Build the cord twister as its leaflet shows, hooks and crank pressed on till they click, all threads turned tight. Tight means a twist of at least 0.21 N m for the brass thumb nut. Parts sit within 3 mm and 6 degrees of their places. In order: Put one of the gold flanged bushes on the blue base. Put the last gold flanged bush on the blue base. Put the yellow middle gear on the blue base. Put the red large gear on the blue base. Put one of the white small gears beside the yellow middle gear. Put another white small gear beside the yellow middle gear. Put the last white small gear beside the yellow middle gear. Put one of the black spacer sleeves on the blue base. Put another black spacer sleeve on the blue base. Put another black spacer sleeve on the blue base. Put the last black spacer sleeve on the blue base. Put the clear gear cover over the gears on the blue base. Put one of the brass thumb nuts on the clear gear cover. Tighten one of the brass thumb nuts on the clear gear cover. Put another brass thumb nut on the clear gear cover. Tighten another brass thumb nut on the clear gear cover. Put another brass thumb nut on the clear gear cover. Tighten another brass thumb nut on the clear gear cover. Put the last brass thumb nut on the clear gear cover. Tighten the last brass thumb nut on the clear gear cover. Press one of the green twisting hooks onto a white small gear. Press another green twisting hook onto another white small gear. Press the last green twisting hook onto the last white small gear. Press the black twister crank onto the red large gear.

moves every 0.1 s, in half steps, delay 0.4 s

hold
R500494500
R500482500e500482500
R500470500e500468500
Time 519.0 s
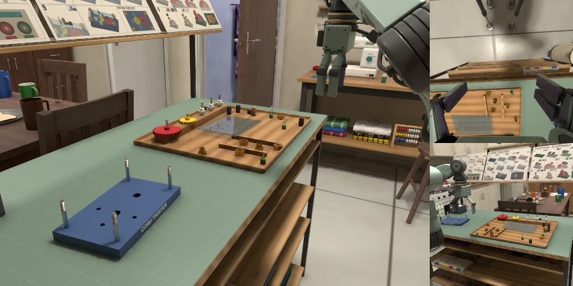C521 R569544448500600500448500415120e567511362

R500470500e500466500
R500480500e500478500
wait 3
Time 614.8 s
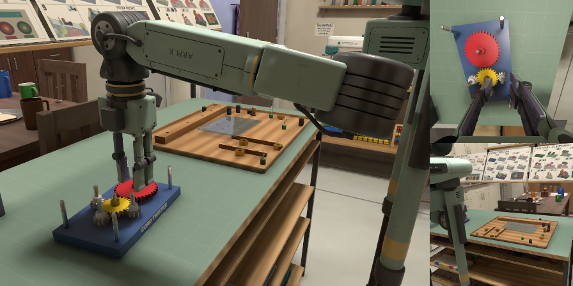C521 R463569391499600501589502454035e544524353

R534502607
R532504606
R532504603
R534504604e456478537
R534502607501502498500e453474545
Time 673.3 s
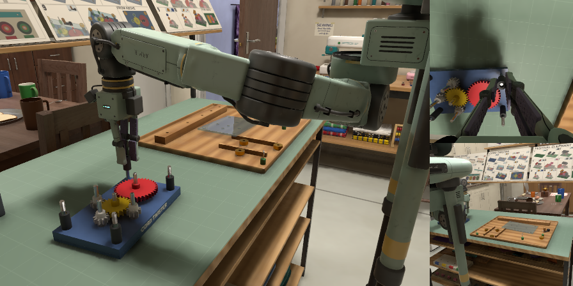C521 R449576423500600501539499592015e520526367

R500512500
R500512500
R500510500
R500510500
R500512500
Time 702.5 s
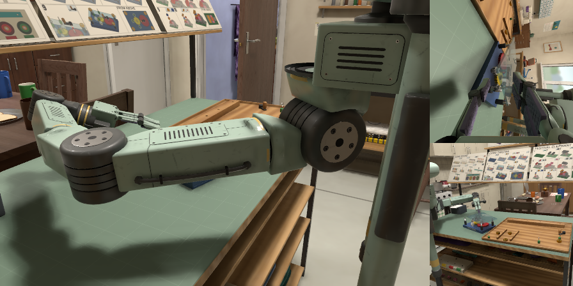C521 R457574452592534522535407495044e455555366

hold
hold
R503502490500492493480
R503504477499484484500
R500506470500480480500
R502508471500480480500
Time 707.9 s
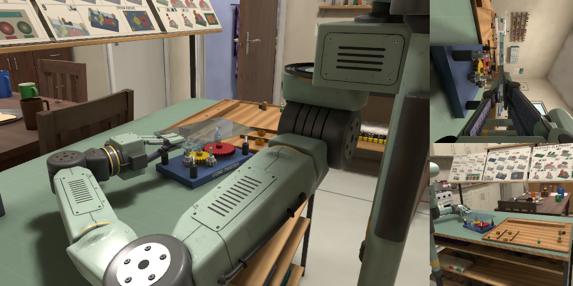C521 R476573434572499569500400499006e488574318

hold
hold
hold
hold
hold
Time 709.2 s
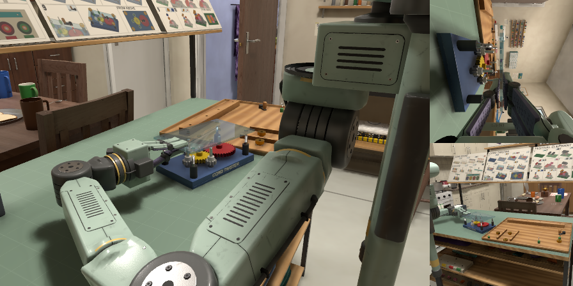C521 R477575432569499572499400499006e491575316

R500510500
R500510500
R500510500
R500510500
R500510500
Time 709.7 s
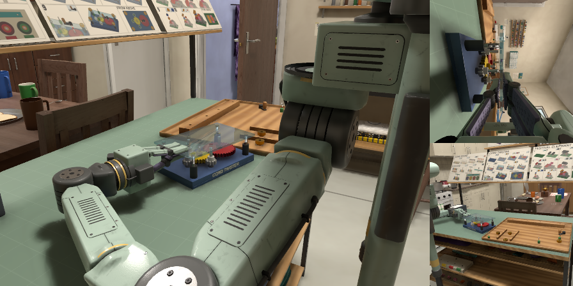C521 R477578431569498572500400498006e491577317

R500510500
R500510500
R500510500
R500510500
R500508500
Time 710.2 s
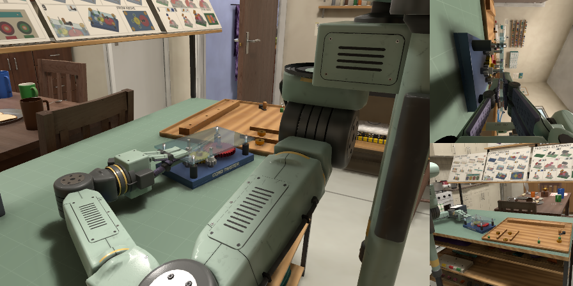C521 R477581431569498572499400498006e491578317

R500506500
hold
hold
hold
R496500495
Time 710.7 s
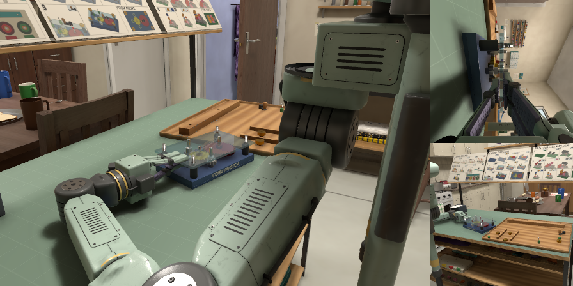C521 R477583431569498572499400498006e492579317

R493500490
R491500488
R488500483500498500500
R486500479e503488492
R481500475e505488491
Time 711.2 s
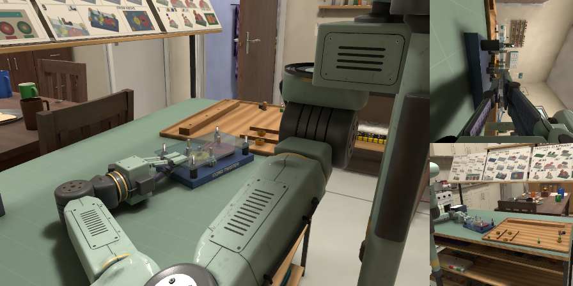C521 R477583431569498572499400498006e492579317

R477500467
R472500461502498501500
R469500458
R464500452500496500500
R460500447
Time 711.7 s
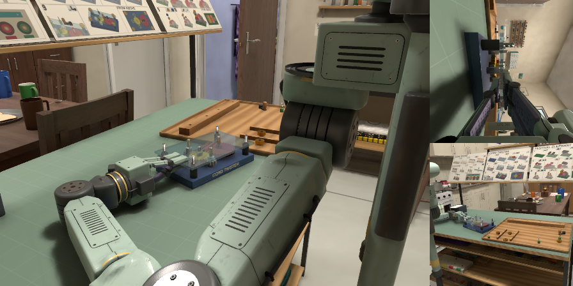C521 R477583430569498572499400498005e492578317

R462498451503496500500
R468498460
R484502478500500500500
R496502495
hold
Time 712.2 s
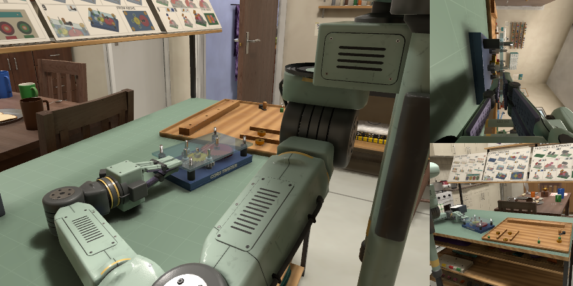C521 R471583422567498574499400498000e495578314

hold
hold
R496480495
R495460491
R503450502503502510500
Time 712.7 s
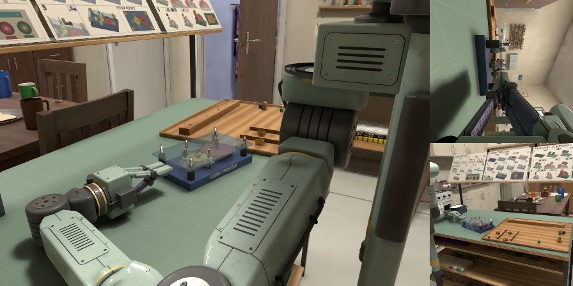C521 R469584420567498574499400498000e495577314

R516448522507506518500
R530450543512510524500
R540452556515512529500
R545456563516512532500
R546460565514512534500e457482530
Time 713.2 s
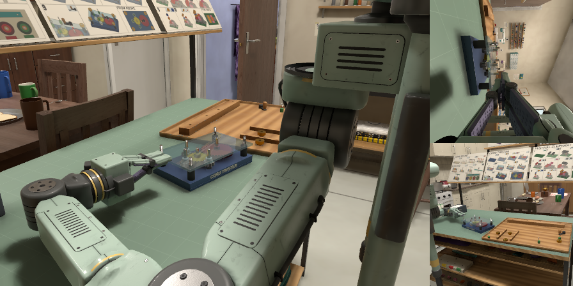C521 R470574421569501573506400496000e494573314

R548466565516512532500e456482534
R550470566516514532500e452480539
R552476567514514531500e450480545
R553482566513516533500
R554488564511516531500
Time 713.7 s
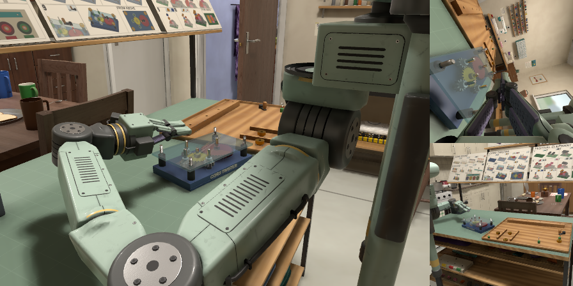C521 R482563437575513565533408481000e483569321

R549494561511516531500
R546498555511514531500
R544502551511516531500
R540504546511516529500
R537506541512516530500
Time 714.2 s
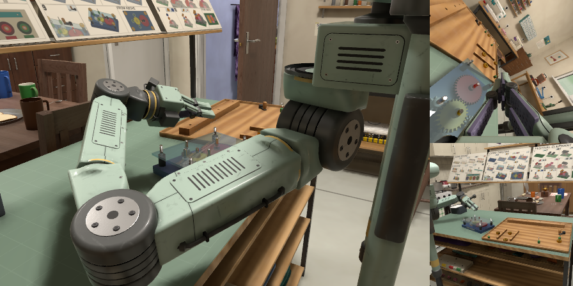C521 R496558455578529556554424464000e469563336

R533508536512516530500
R528508529512516530500
R525508527512516530500
R523508525514518531500
R521508521515520529500
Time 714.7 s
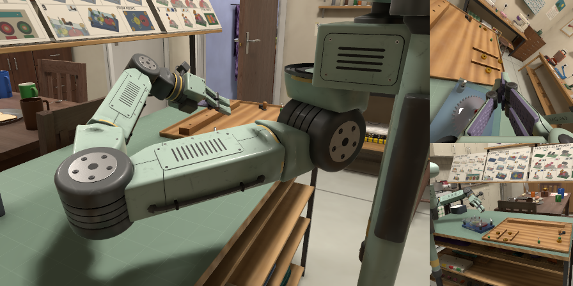C521 R507559467575545547566446447000e460555350

R517508518514520528500
R513508515512520530500
R513508513512520530500e492470530
R513508510512520530500e495468526
R510506507512522527500e496470525
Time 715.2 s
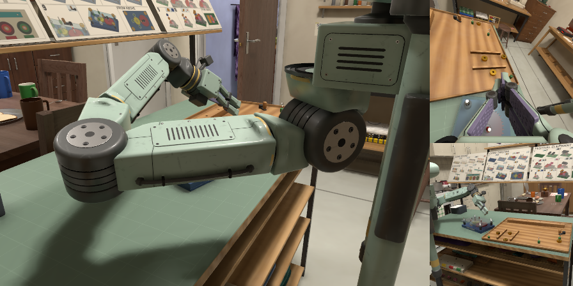C521 R513562473569560541566472430000e456549362

R507506508511524529500e495476529
R505504506511524529500
R506504505509524527500
R505504504509524527500
R503504502508526526500
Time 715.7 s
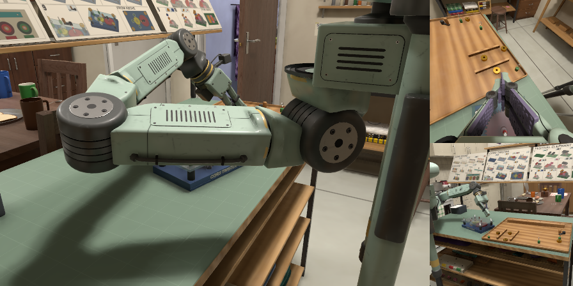C521 R515563476559573536555497416000e454541370

R503502502505528526500
R502502501505528526500
R502502501503528525500
R500502500502530524500
R500502500500530523500
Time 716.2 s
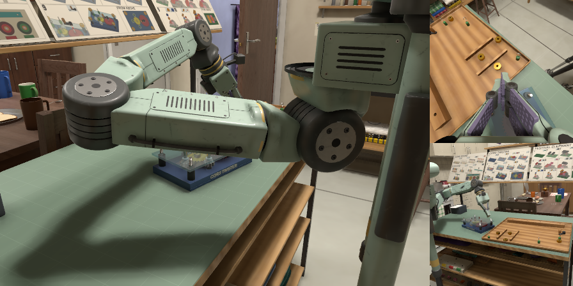C521 R517564477546584528529516406000e454535378

R500502500500532523500
R500500500500532523500
R500500500499532522500
R500500500497532520500
R498500499497532518500
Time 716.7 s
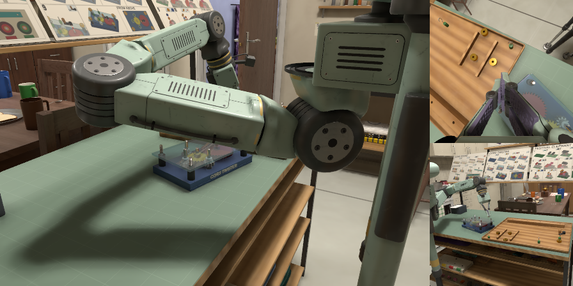C521 R517565477534592519501520402000e455529387

R498500499497532518500
R498500499495532519500
R499500502495532519500
R499500502497534518500
R500498500497534518500
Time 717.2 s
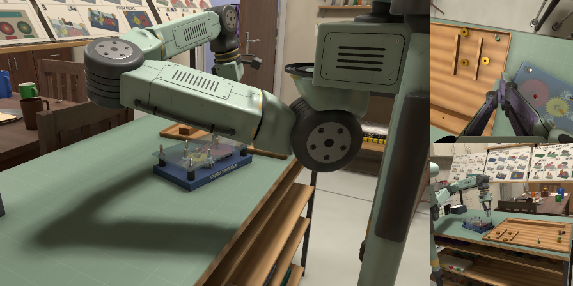C521 R516565476521597509468516407000e457525396

R498498499498534519500
R499502502497532518500
R500518500496520512500
R500532500498510506500
R498530499
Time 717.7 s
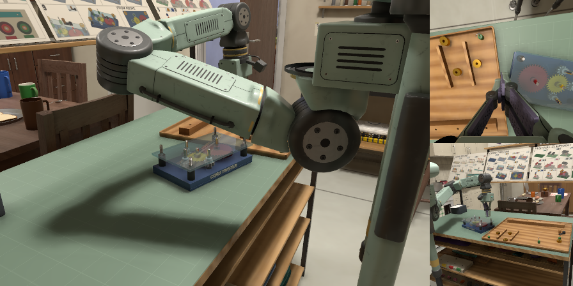C521 R516565477506600502439505421000e459520404

R500520500
hold
R500502500
hold
hold
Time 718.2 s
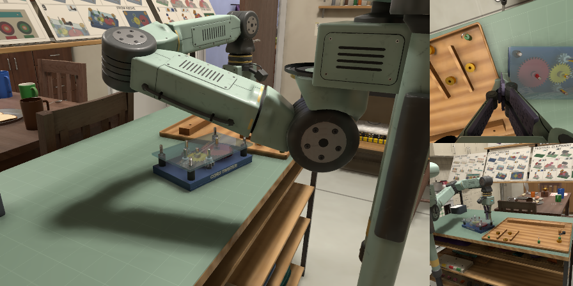C521 R516571477500600499431500428000e460522407

hold
R500518500
R499536502
R499544502
R500542500
R498536499502500501500
R497530498
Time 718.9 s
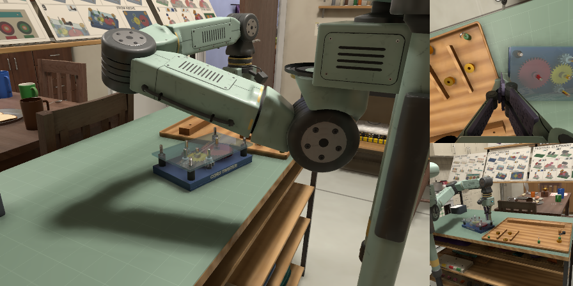C521 R516573477500600500431500428000e459523407

R495518496
R493508492
R490500490
R490498490
R489500489
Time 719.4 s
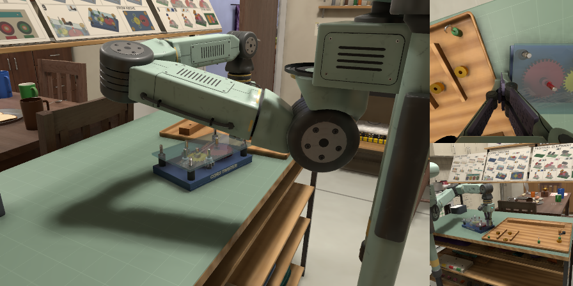C521 R515583476500600500431500428000e458527407

R484500485499498502500
R474500478499496502500
R465500470
R458502465496494502500
R452502461495492504500
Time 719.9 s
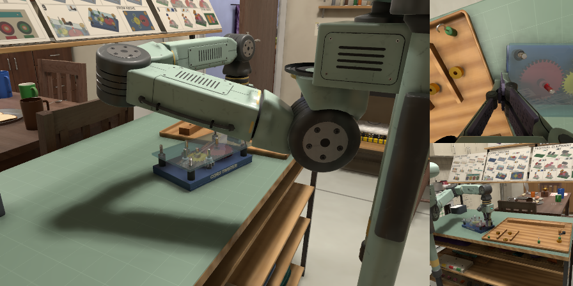C521 R514583475501600501431501428000e457528403

R455502460495492504500
R453502456
R453502456494492505500
R451502455
R454502455494492505500
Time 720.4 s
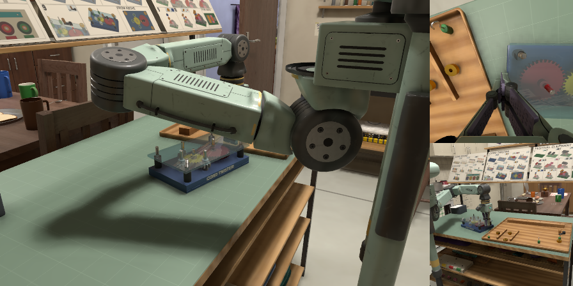C521 R510583472502600502433503426000e456529396

R454502455494492505500
R456502456495492504500
R454502455494492505500e502490451
R459502458495492504500e503492454
R464502462e502496464
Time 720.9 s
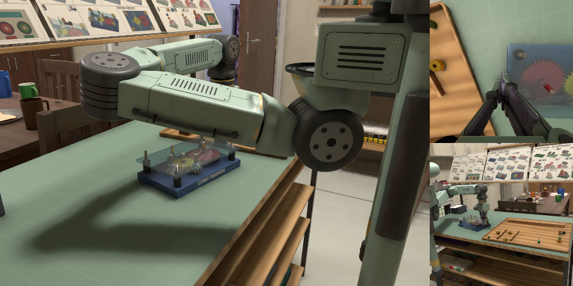C521 R503583466502600503436503423000e455530387

R472500468e501500476
hold
hold
R487500485495494504500
hold
